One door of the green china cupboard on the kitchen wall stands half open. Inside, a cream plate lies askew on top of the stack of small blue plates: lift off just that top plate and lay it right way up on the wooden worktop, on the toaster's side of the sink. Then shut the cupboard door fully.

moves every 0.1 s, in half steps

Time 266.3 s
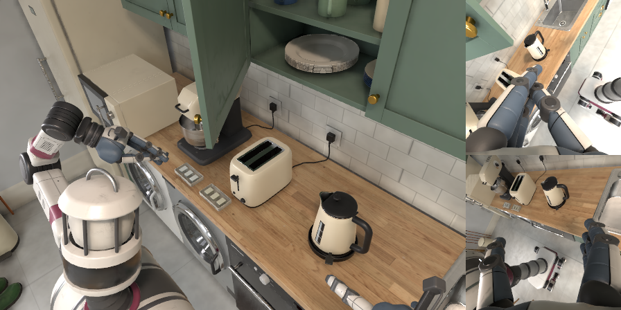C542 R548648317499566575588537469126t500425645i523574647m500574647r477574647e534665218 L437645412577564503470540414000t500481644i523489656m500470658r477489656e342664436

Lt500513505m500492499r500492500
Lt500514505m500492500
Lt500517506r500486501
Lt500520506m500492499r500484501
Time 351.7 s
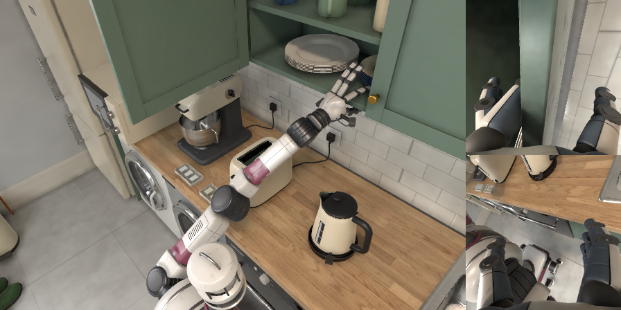C542 R548731317499566575588537469126t500425645i523574647m500574647r477574647e554761234 L586642480581469549524595520126t500595633i523499653m500421644r477421645e481710429

L500494500504500492500
L500492500505500491500
L500492500506500492500
L500494500503500495500
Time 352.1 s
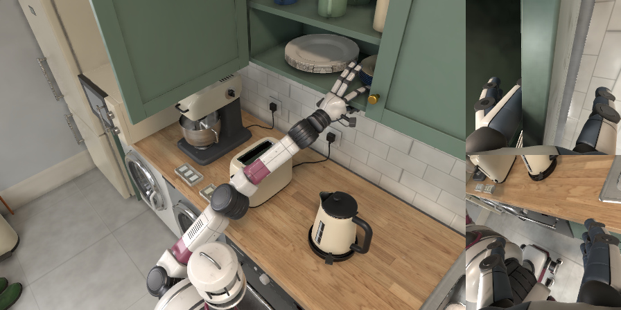C542 R548731317499566575588537469126t500425645i523574647m500574647r477574647e554761234 L586641480580464548528593523126t500595633i523503652m500421644r477421645e481711431

L499496498
L497498497
L496498498
L496498498
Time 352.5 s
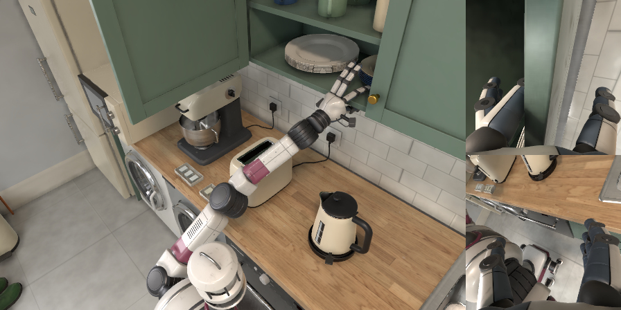C542 R548731317499566575588537469126t500425645i523574647m500574647r477574647e554761234 L586641480580463548528593523126t500595633i523504652m500421644r477421645e480711433

L497498497
hold
hold
L498502501497500505500
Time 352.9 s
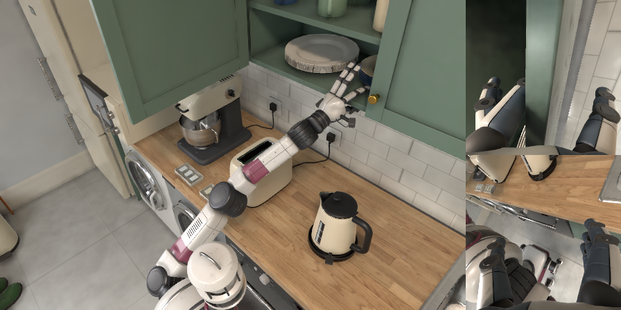C542 R548731317499566575588537469126t500425645i523574647m500574647r477574647e554761234 L586641480580464548528593523126t500595633i523504652m500421644r477421645e479711434

L498504501493500511500
L500506500493500511500
L500508500494500508500
L500510500495500507500
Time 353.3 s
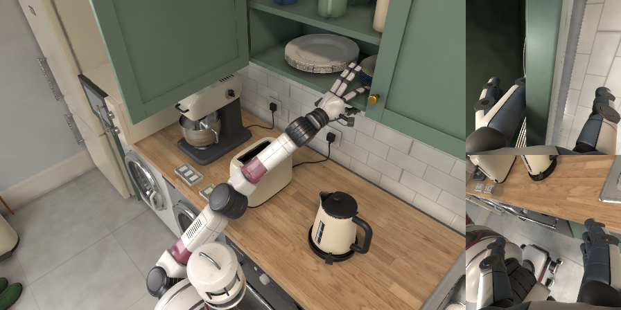C542 R548731317499566575588537469126t500425645i523574647m500574647r477574647e554761234 L585642480582472550522596519126t500595633i523498654m500421644r477421645e480709431

L500508500497500505500
L496504501
L493502504498498501500
L488500510
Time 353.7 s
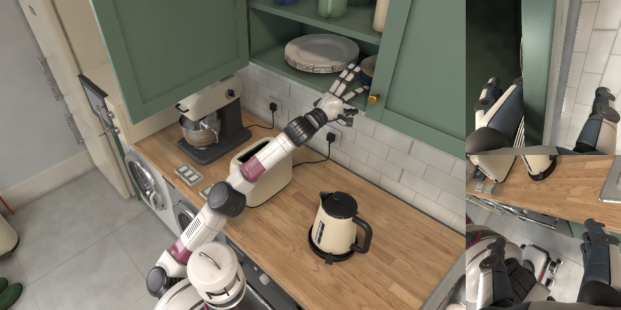C542 R548731317499566575588537469126t500425645i523574647m500574647r477574647e554761234 L584643481582475551519597517126t500595633i523492655m500421644r477421645e478709432

L487498513500498500500
L488500520500496500500
L492500522500496500500
L495500519500496500500
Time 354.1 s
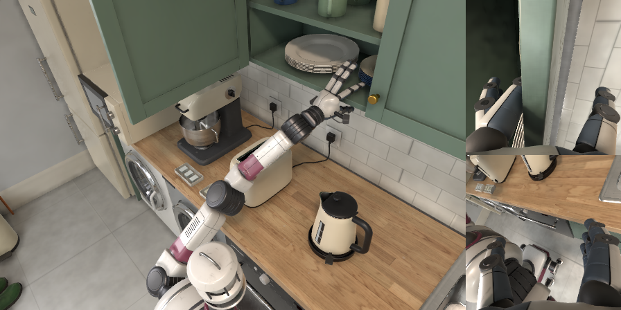C542 R548731317499566575588537469126t500425645i523574647m500574647r477574647e554761234 L582643484581475553519597518126t500595633i523491656m500421644r477421645e477709434

L496500517
hold
L499504508
hold
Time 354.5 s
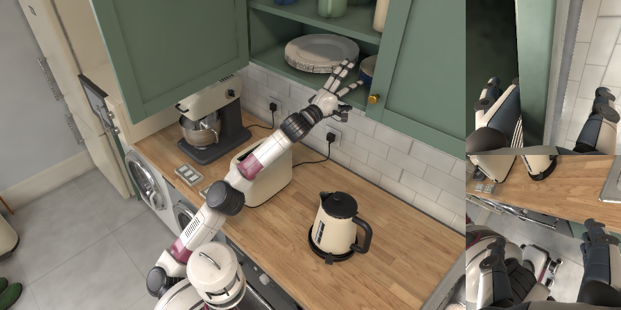C542 R548731317499566575588537469126t500425645i523574647m500574647r477574647e554761234 L581643486581475553519597518126t500595633i523489656m500421644r477421645e477709434

hold
L500504497498500504500
L499506493497500505500
L501506486497500505500
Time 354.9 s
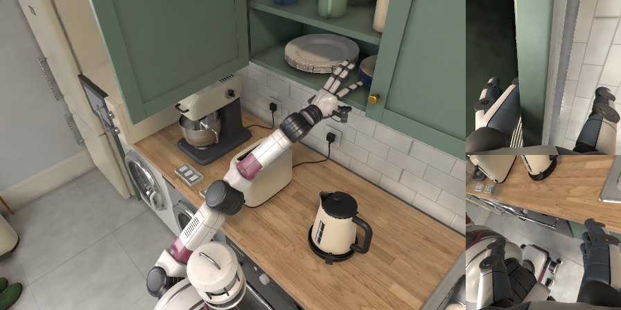C542 R548731317499566575588537469126t500425645i523574647m500574647r477574647e554761234 L581644485581478554516597516126t500595633i523489656m500421644r477421645e477709434

L508504481498502504500
L512502483
L513502487500504500500
L512500493
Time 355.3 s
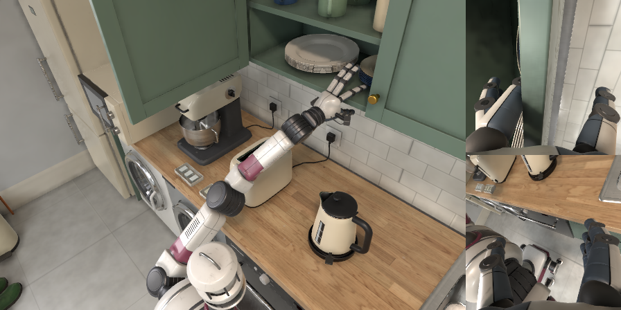C542 R548731317499566575588537469126t500425645i523574647m500574647r477574647e554761234 L583644482583479552515598515126t500595633i523489656m500421644r477421645e477708433

L512500498
L510500500
L507500502
L504500505503500497500
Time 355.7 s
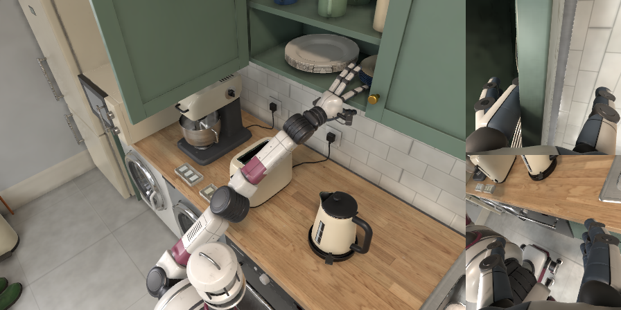C542 R548731317499566575588537469126t500425645i523574647m500574647r477574647e554761234 L585644482583479552515598515126t500595633i523490656m500421644r477421645e481708426

L505498503505500496500
L504498505503498495500
L504498505503498495500
L504498505503500495500
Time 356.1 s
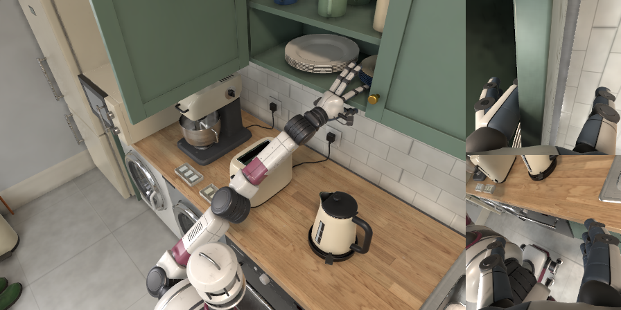C542 R548731317499566575588537469126t500425645i523574647m500574647r477574647e554761234 L585644482582476551518597517126t500595633i523492655m500421644r477421645e482708426

L504498505503500495500
hold
L503500503
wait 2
L503498503502500496500
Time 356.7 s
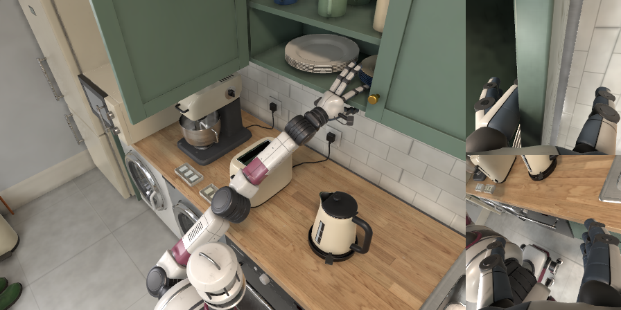C542 R548731317499566575588537469126t500425645i523574647m500574647r477574647e554761234 L585643482582474551520596518126t500595633i523495655m500421644r477421645e482708426

L503496503505500493500e499502511
L501492502505498491500e494506518
L500492503505498491500
L501492502507500489500
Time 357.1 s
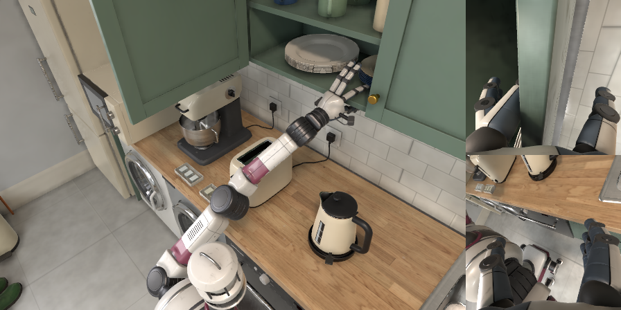C542 R548731317499566575588537469126t500425645i523574647m500574647r477574647e555761234 L585642482580469551524595521126t500595633i523500653m500421644r477421645e481709429

L500492500507500489500
L498490501507500489500
L500490500507500489500
hold
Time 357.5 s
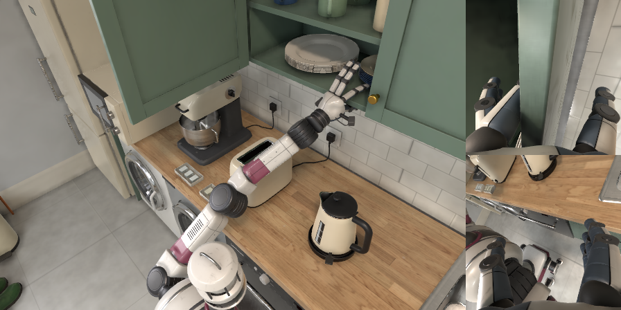C542 R548731317499566575588537469126t500425645i523574647m500574647r477574647e555761234 L585640482578462549529592525126t500595633i523503652m500421644r477421645e480710432

Lt500500499
L500496500502500496500
hold
hold
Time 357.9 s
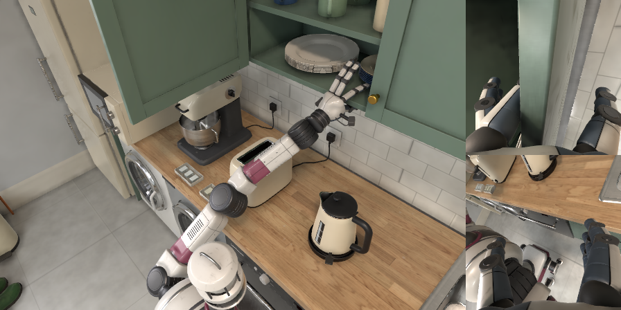C542 R548731317499566575588537469126t500425645i523574647m500574647r477574647e555761234 L585640482578460549531592526126t500595633i523504652m500421644r477421645e480711433

L495498497500500500500
L491500495498500501500t500499501
L490498498
hold
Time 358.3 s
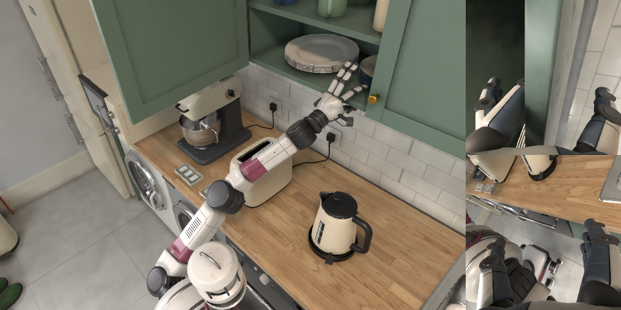C542 R548731317499566575588537469126t500425645i523574647m500574647r477574647e555761234 L584640482578462549530592525126t500594633i523504651m500421644r477421645e477710436

Lt500501500
hold
L497498500500500500500
L498502501495500504500
L501508502492500509500
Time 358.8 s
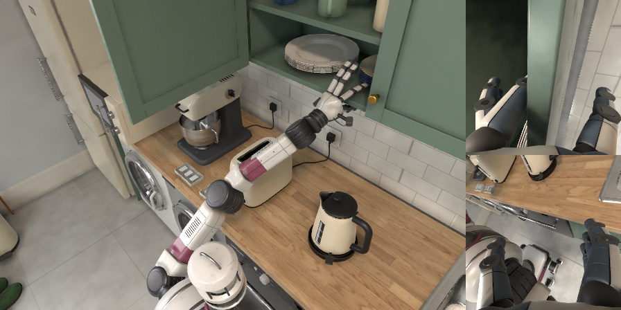C542 R548731317499566575588537469126t500425645i523574647m500574647r477574647e554761234 L584640482579463549529593524126t500595633i523496654m500421644r477421645e476709436

L504516502491500515500
L504516502491500515500
L501512502490500513500
L500512500492500512500
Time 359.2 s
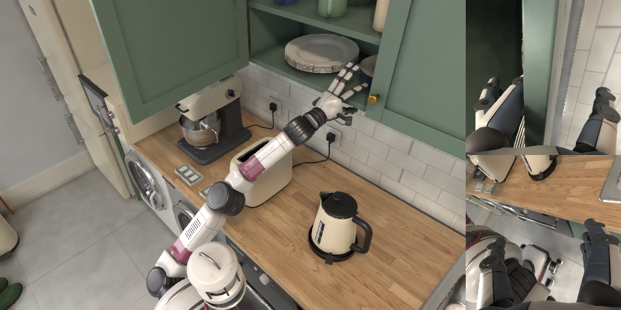C542 R548731317499566575588537469126t500425645i523574647m500574647r477574647e554761234 L584643482582473551521596519126t500595633i523489656m500421644r477421645e478708432

L501510502496500508500
Lt500499500
L501502502
L501502502
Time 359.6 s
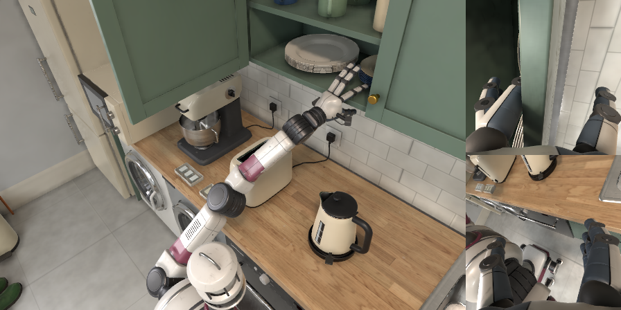C542 R548731317499566575588537469126t500425645i523574647m500574647r477574647e554761234 L584644482583478551516597516126t500594633i523487656m500421644r477421645e478708431

hold
hold
L497500500
L494502499498498501500
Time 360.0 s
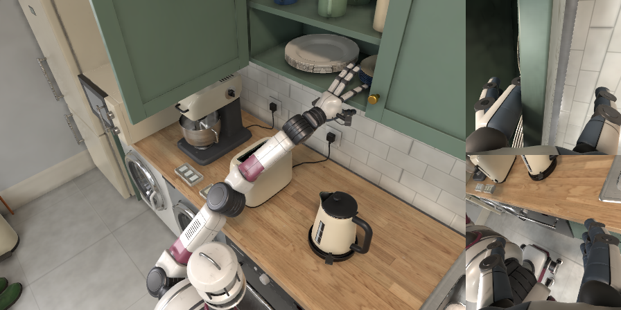C542 R548731317499566575588537469126t500425645i523574647m500574647r477574647e554761234 L584644482583478551516597516126t500594633i523488656m500421644r477421645e478708432

L489502506493496498500
L486500514491492495500
L486500524
L490500526499496498500
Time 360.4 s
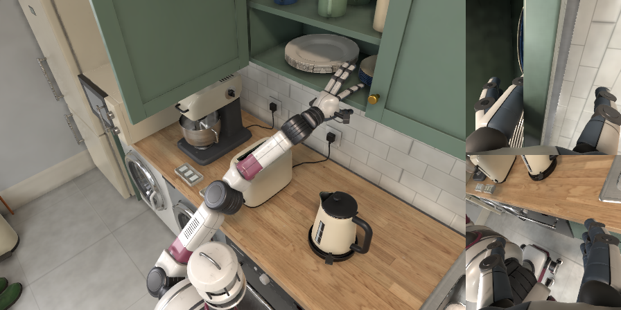C542 R548731317499566575588537469126t500425645i523574647m500574647r477574647e554761234 L581644484580479556517598512126t500594633i523490656m500421644r477421645e476707433

L495500525502496499500
L496500521502496499500
hold
L499502506
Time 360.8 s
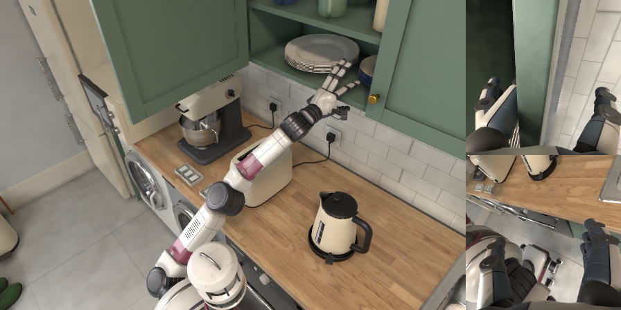C542 R548731317499566575588537469126t500425645i523574647m500574647r477574647e554761234 L580644488579479558517598512126t500594633i523490656m500421644r477421645e477707432

hold
hold
L504498502
L505498503
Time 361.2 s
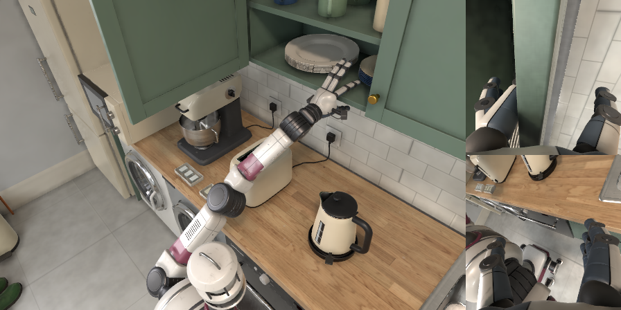C542 R548731317499566575588537469126t500425645i523574647m500574647r477574647e554761234 L580644489579479558517598512126t500594633i523490656m500421644r477421645e478707430

hold
L503500500
hold
hold
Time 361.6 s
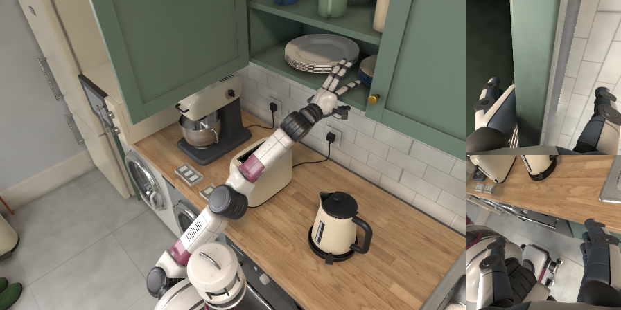C542 R548731317499566575588537469126t500425645i523574647m500574647r477574647e554761234 L581644489579479558517598512126t500594633i523490656m500421644r477421645e480707428

L503498500
L501498502502500499500
L504496502503500495500e501502502
L503494503505500493500e499504511
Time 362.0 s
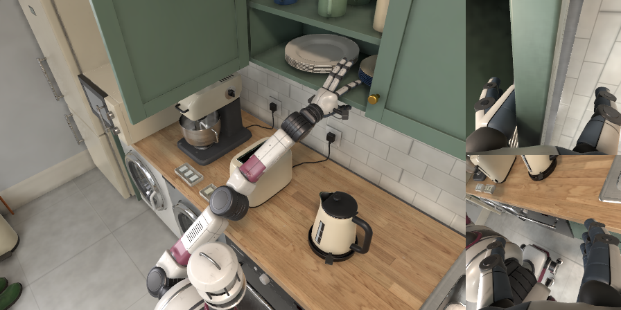C542 R548731317499566575588537469126t500425645i523574647m500574647r477574647e554761234 L581643489578476557519597514126t500594633i523492655m500421644r477421645e480708427

L501492502506500492500e497504518
L501492502507500489500e495504522
L501490502507500489500e494506518
L500492500506500492500e492504519
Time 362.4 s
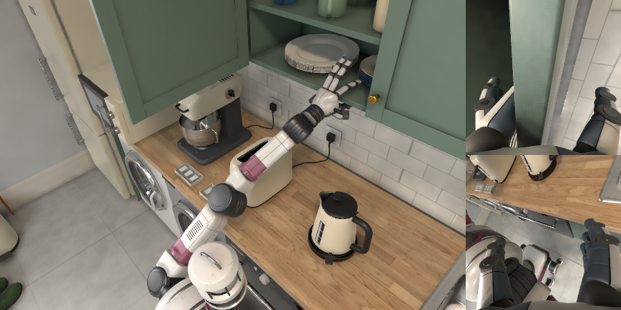C542 R548731317499566575588537469126t500425645i523574647m500574647r477574647e555761234 L581642489577469556525595518126t500594633i523500653m500421644r477421645e479709431

L499490498508500491500e493500516
L500494500505500491500e497504513
L502494499503500495500
hold
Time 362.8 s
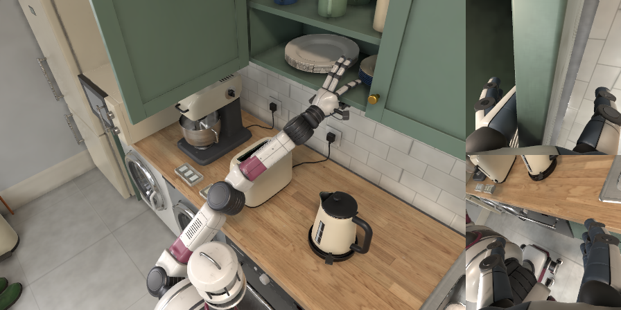C542 R548731317499566575588537469126t500425645i523574647m500574647r477574647e554761234 L581641489576464555529593521126t500594633i523503652m500421644r477421645e478709434

hold
hold
L502500496
L504500489
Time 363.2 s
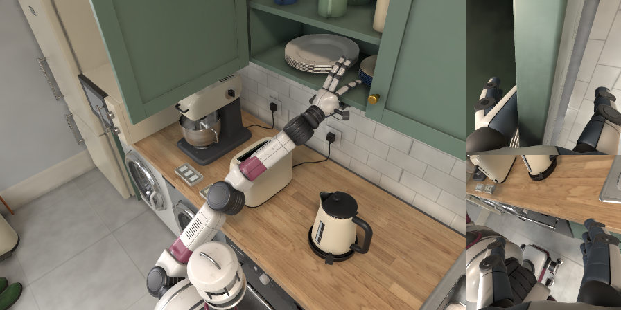C542 R548731317499566575588537469126t500425645i523574647m500574647r477574647e554761234 L581641489576464555529593521126t500594633i523504652m500421644r477421645e478709434

L504498483499502498500
L507498476499504498500
L508498475500504497500
L510498474500504497500
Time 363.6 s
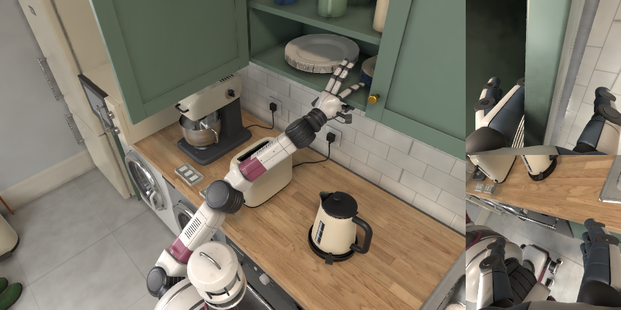C542 R548731317499566575588537469126t500425645i523574647m500574647r477574647e554761234 L583641484577464553530593521126t500594633i523503652m500421644r477421645e476709435

L511498476500504500500
L509498480500504500500
L507498484
L506502492500502500500
